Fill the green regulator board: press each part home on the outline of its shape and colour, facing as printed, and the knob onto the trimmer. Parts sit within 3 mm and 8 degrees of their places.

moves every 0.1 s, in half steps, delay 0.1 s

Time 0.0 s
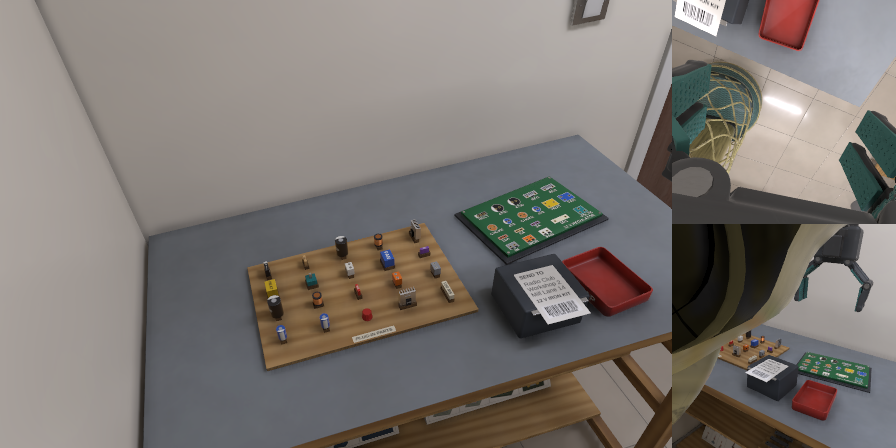C541 R624609393499600500592501539112e736533352

hold
B505500506
B516500520
R493502505 B530501537
B541502551
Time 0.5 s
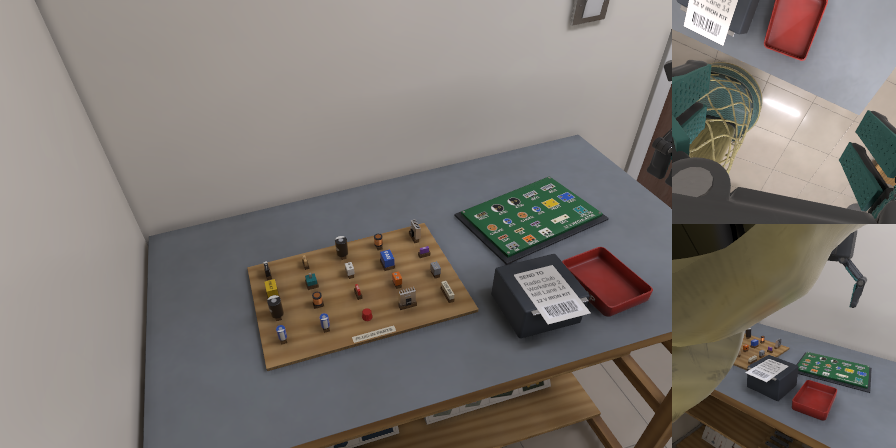C541 R612609399499600501589501545112e726533366

B546502557
B545502556
B538502548
B527501533
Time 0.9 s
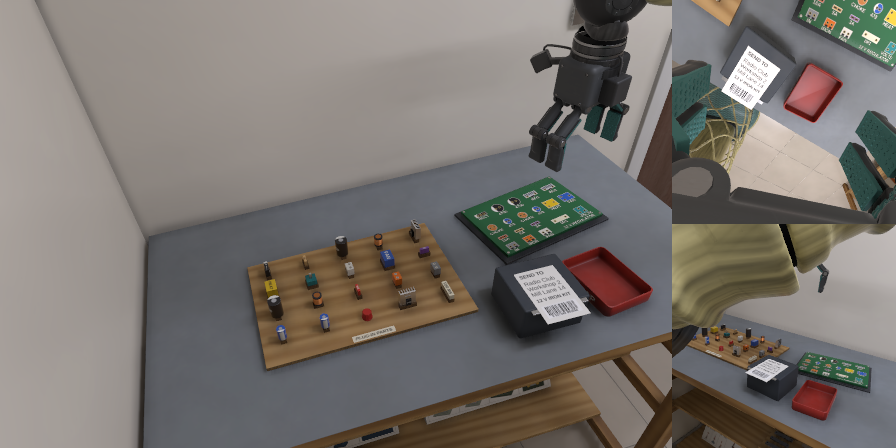C541 R576610415500600500581501559112e694533400

B513500514
R509496493
hold
hold
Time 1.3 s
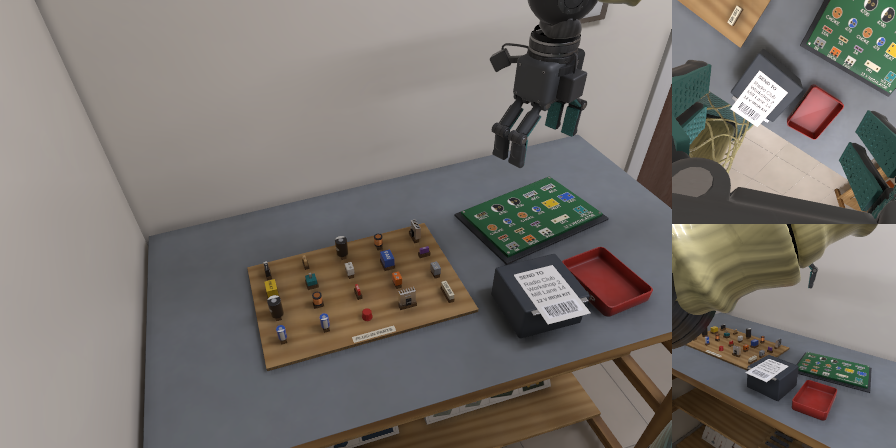C541 R571609417499600500580501561112e689533405

R493502503
hold
hold
hold
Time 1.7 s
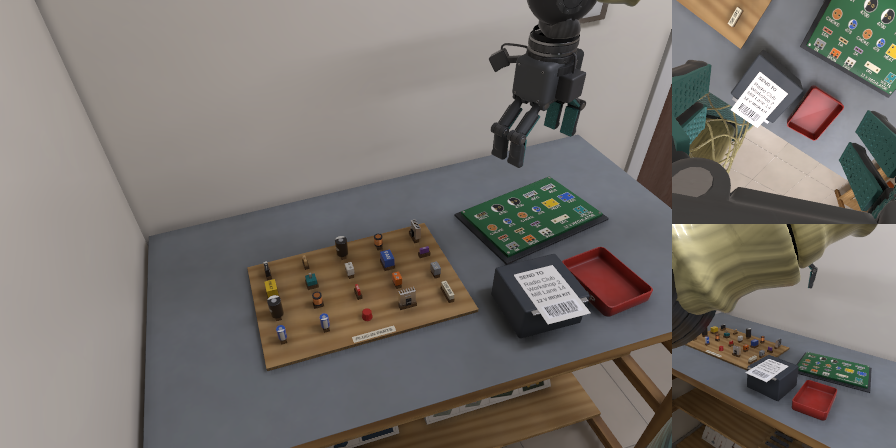C541 R570609417499600500579501561112e689533405

hold
hold
R490510496500502500483
R481524495500506498466
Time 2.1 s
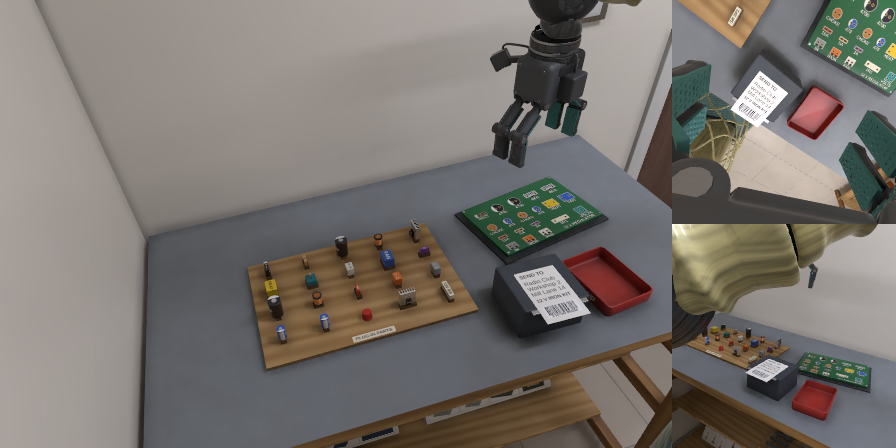C541 R570610417499600500580501560109e688533405

R461548491500514498500
R445570489500518500469e431482527
R436590485500522500500e411488536
R432602485502524500477e398492540
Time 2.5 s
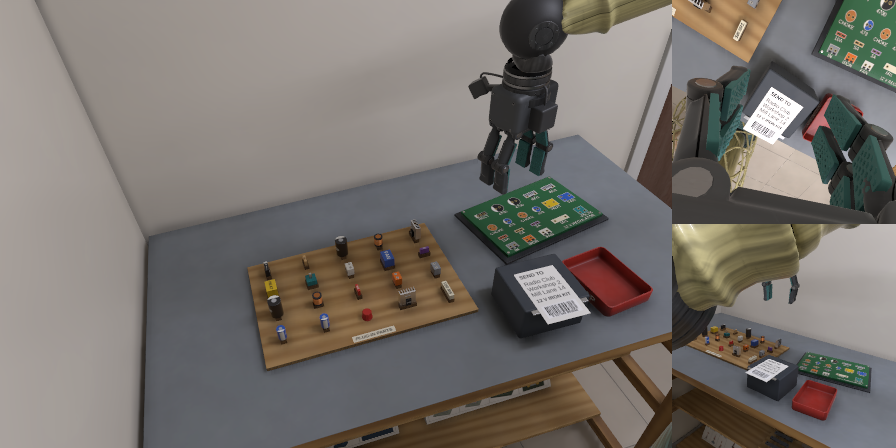C541 R559625415501600500587499549061e672529411

R432608485502524502500e392500539
R436610485500522502477e392510539
R443614487500520502500e396520538
R451614490500516502500e403530537
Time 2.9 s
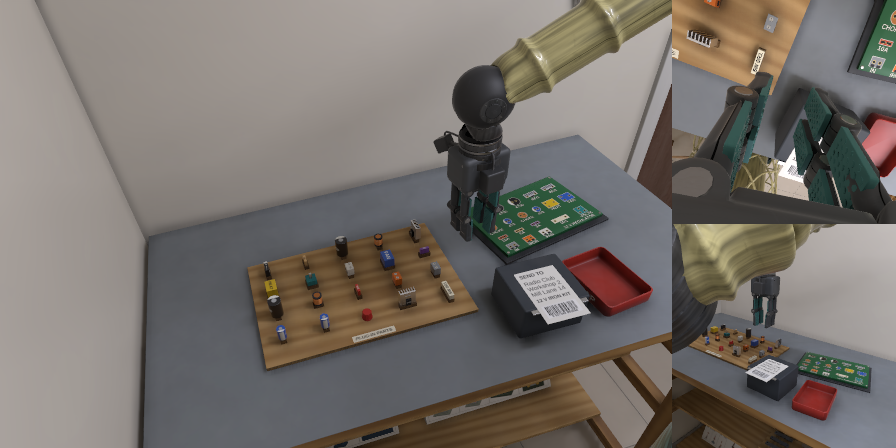C541 R545649412501600500594499534026e648530419

R465600492502512502500e424532530
R479582494502508502500
R489562494
R496542497500502502500
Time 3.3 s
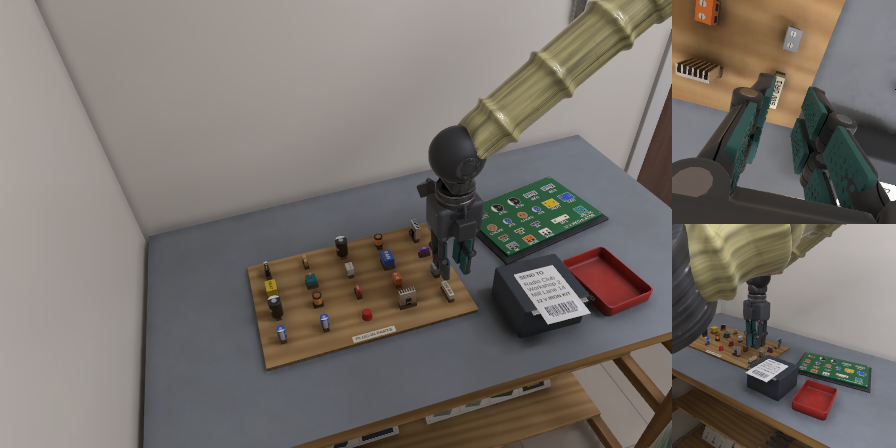C541 R540668411501600500596499528026e633536424

R498526500
R500518500
hold
hold
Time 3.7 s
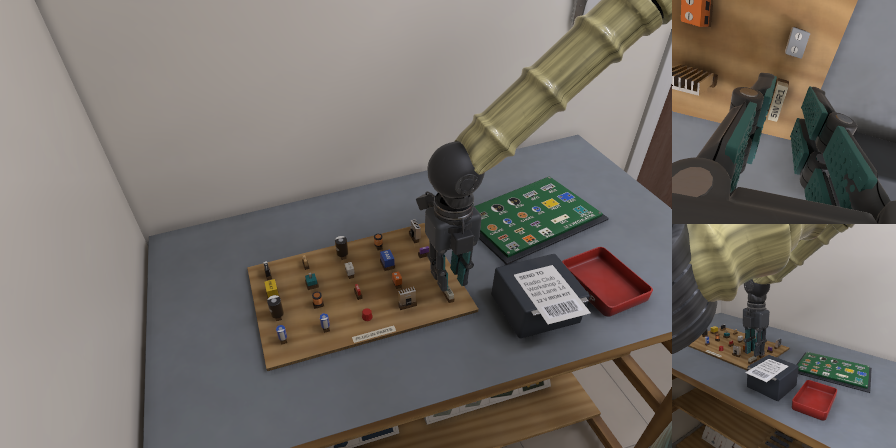C541 R540672411501600500596500527026e631538425

hold
hold
R497500491e500504502
R494502487500502500500
R496510489
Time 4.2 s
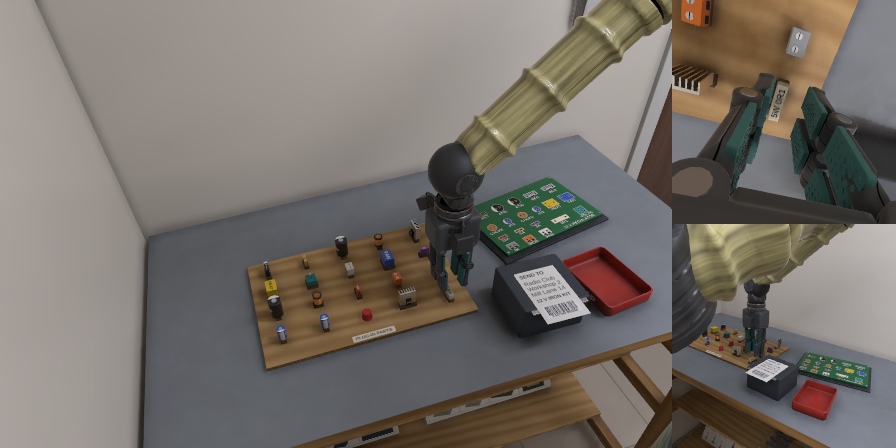C541 R539672410500600500596500527026e630538425

R499520496
R500530498
R500532500
R500520500
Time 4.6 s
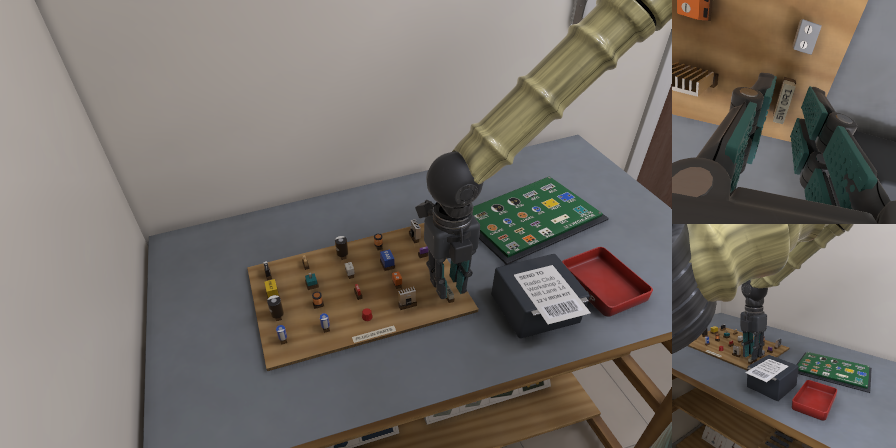C541 R539677409500600500596500527026e627541426

hold
hold
R500498498502500500474
hold
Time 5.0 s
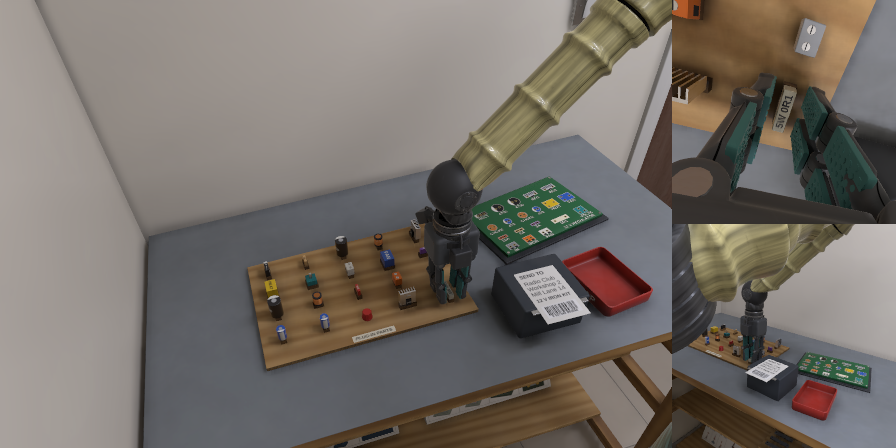C541 R539678409500600500596500527026e626541426

R498500500500500500500
hold
hold
hold
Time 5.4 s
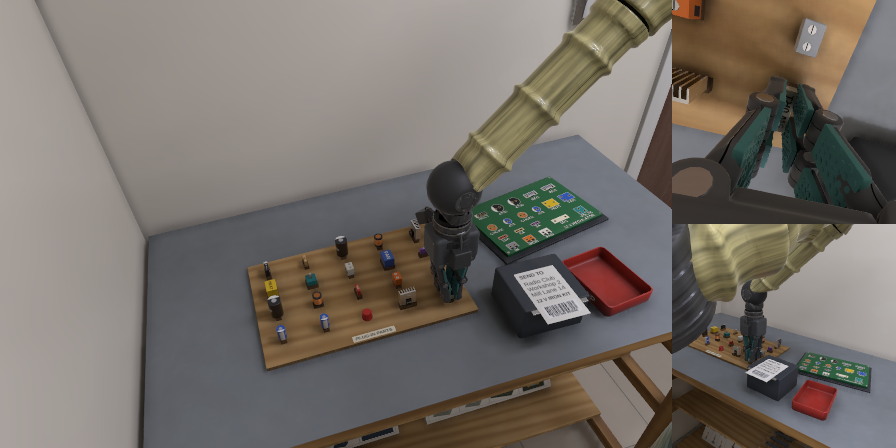C541 R539678409500600500596500527009e626541426

R500484500e514498498
R502466500e523488494
R511438508500508500500e545472487
R526420516500516500500e566464479
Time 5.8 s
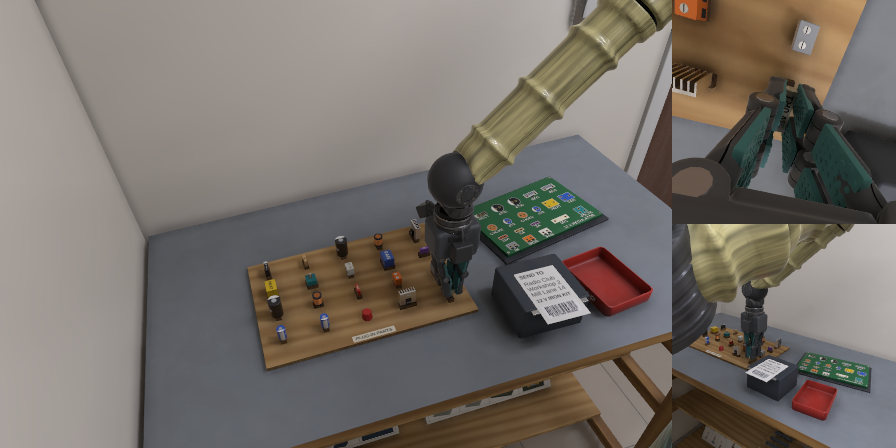C541 R540671410500600500597500524009e632538425

R557424538500534500500e597470476
R586444559500550500500e616482473
R602470572498560500500e620498473
R609492575500564498500e614510474
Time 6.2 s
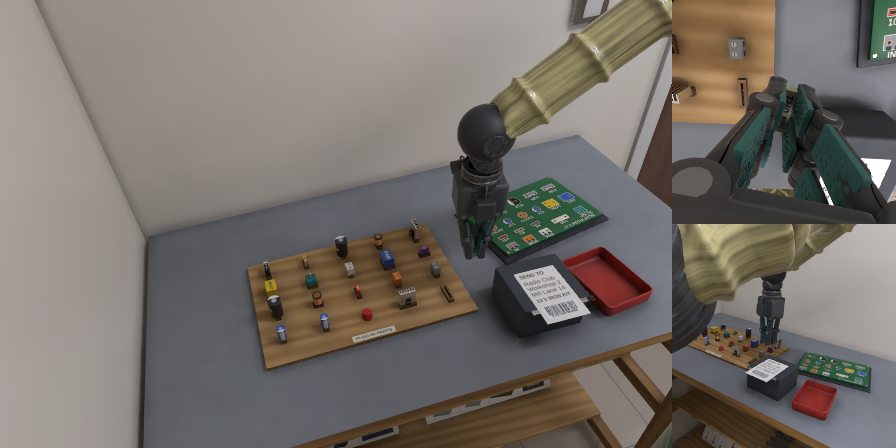C541 R556659421499600500600501491009e656534419

R609500577500566498500e608516473
R609500575500566498500e602520470
R611500575501566496500e594522469
R611502575501566496500e588524468
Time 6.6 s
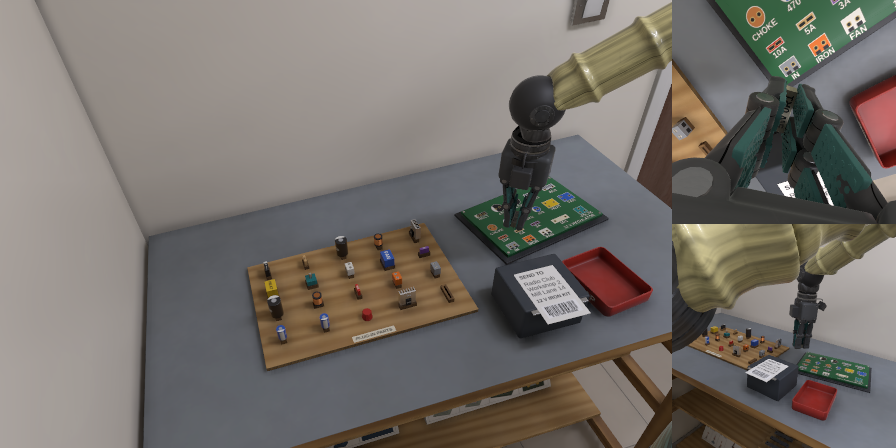C541 R580658438499600499584501445009e680539413

R609512577501566496500e580530471
R602522570502560498500e565532474
R584538557502548498500e543528485
R560548540501536496500e520526499
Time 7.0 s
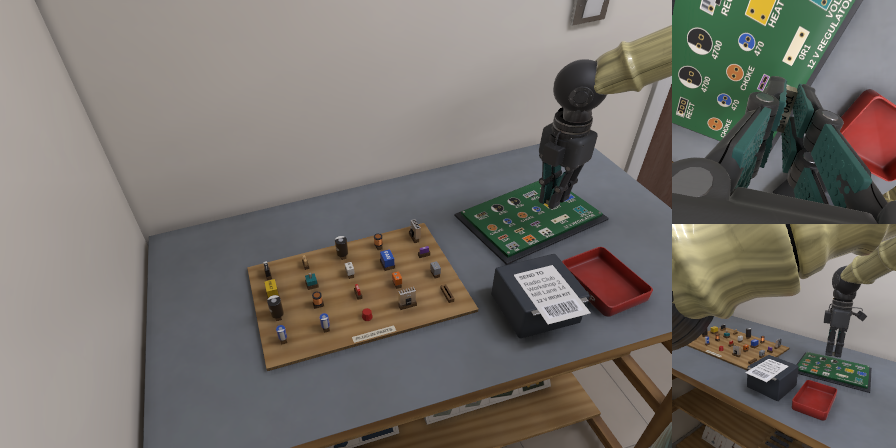C541 R601663453498600499553500415009e696546408

R535548524501522496500
R514540511502510498500
R506528503
R502516498
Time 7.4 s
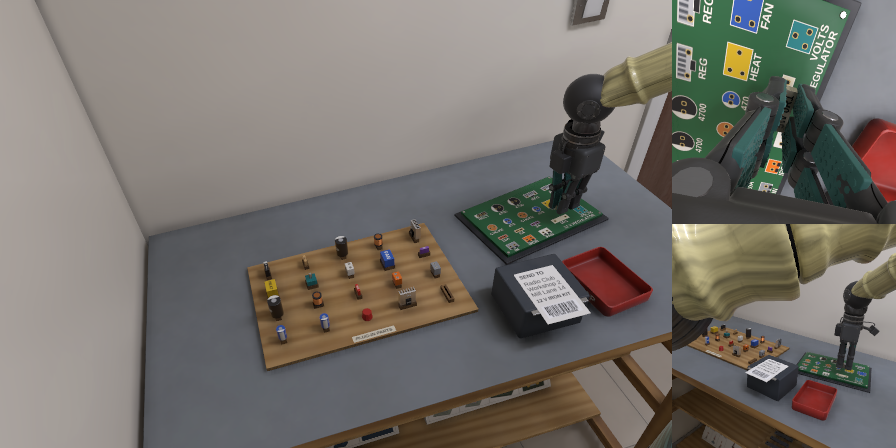C541 R606672456500600500544500410009e695549409

R500508498500500500500
hold
hold
hold
hold
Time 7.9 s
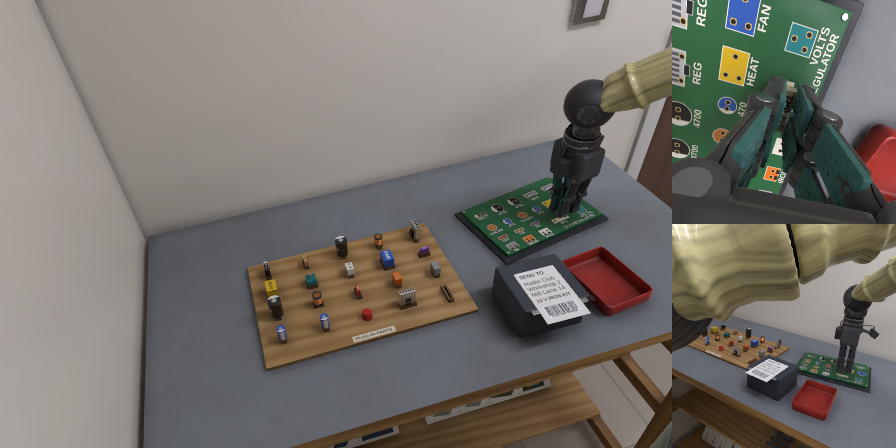C541 R606673456500600500543500410009e695550410

hold
R496498497
hold
hold
hold
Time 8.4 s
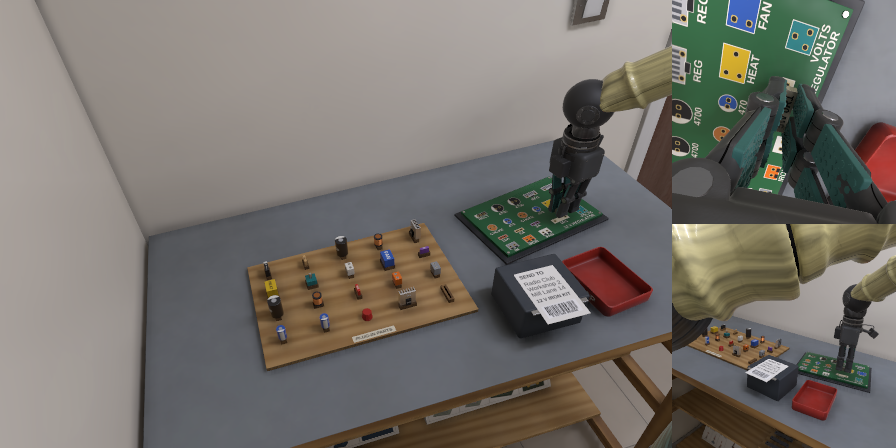C541 R605673456500600500544500410009e694549410

R498506500
R496512499
R496512499
R498508500
